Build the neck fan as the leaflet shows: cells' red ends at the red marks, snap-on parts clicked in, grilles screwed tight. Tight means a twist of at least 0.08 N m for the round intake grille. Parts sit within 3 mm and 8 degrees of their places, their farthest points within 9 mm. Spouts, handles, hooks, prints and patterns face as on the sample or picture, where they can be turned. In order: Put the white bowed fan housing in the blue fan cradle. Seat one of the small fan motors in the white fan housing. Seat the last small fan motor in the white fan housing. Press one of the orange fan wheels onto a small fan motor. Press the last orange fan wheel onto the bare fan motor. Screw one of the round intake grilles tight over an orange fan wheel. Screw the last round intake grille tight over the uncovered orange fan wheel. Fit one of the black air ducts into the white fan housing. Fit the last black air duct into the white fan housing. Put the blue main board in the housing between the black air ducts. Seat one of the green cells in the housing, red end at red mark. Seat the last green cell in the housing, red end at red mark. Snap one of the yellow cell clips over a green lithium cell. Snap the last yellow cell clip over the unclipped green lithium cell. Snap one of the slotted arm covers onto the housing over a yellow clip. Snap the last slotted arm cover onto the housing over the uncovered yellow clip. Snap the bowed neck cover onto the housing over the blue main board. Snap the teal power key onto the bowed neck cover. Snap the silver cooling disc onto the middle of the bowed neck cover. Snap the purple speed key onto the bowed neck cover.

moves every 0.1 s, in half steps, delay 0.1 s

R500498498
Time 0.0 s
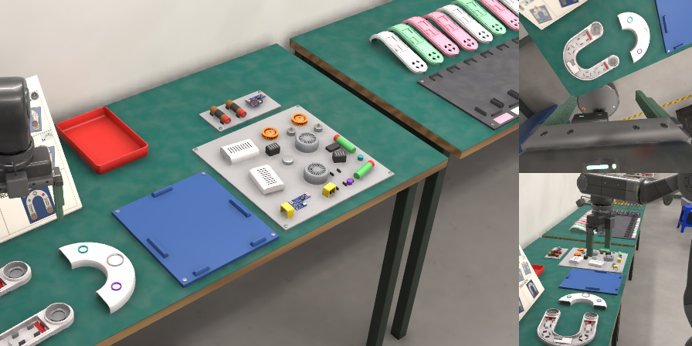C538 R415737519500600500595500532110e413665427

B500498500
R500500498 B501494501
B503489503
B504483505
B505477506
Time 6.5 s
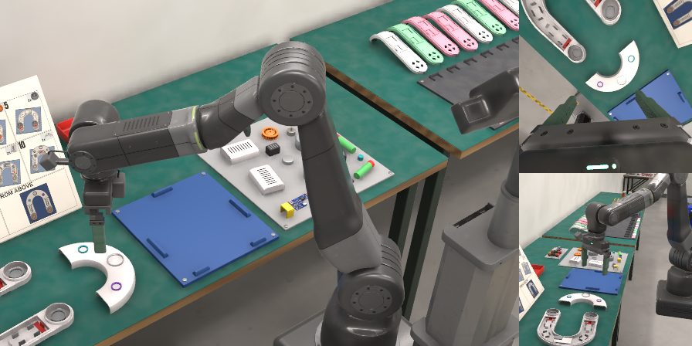C538 R439772551500600501492500600110e522672532

R417532417500470500500
R417534417498470502500
R419536419498470502500
R419538419498470502500
R419542421500472502500
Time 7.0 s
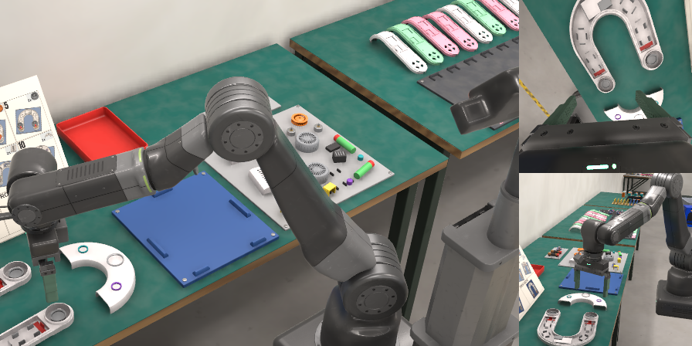C538 R417781528500600500464500593110e503683523

R423546424500474500500
R436552437498480500500
R452552452498488502500
R474542472
R489532487
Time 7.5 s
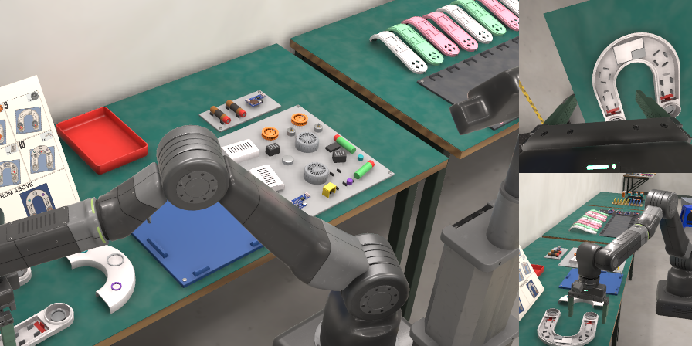C538 R399795511500600500448500585110e486699513

R498516498
hold
hold
R502498500
hold
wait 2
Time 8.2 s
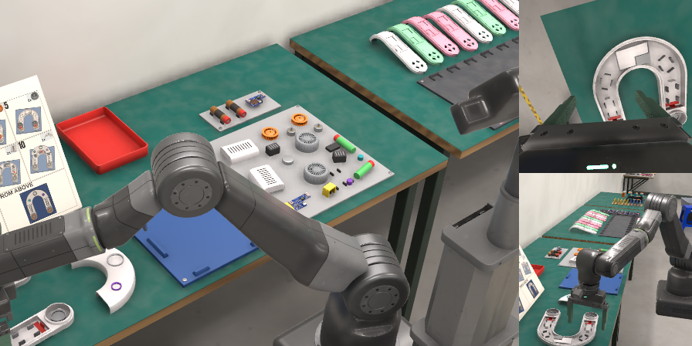C538 R398798510500600500448500585110e484702512

hold
hold
R504496502
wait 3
R502514500500500500460
R504530500
R504540500
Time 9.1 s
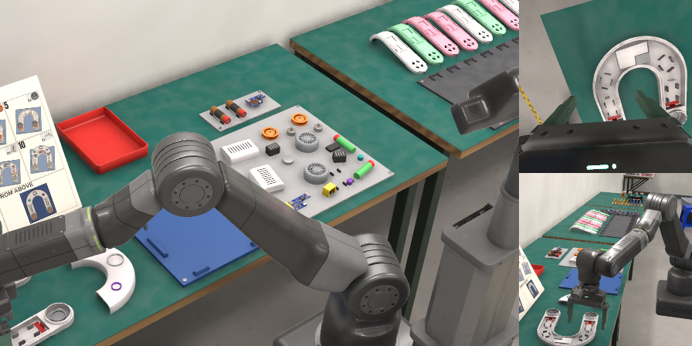C538 R399799510500600500448500585110e483702512

R502538502
R502532502
R502522502
R502508500
hold
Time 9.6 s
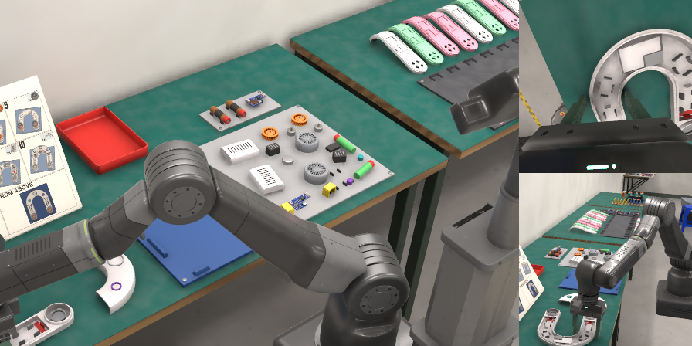C538 R399809510500600500448500585070e481706511

hold
R502498500500500500481
hold
hold
hold
hold
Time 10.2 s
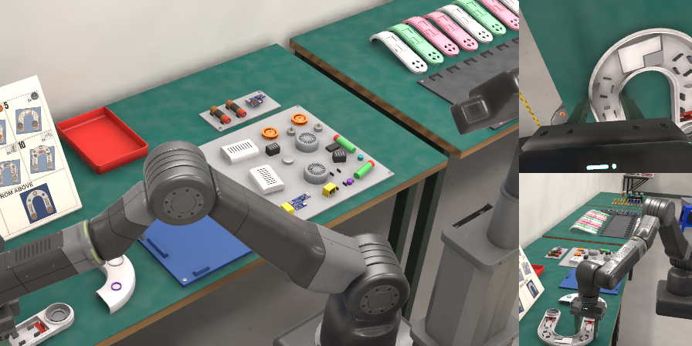C538 R399809510500600500448500585056e481706511

hold
R502498500500500500494
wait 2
R502476500
R506456503
R526450522500510500500
R548460542500520500500
R555472556500534500500
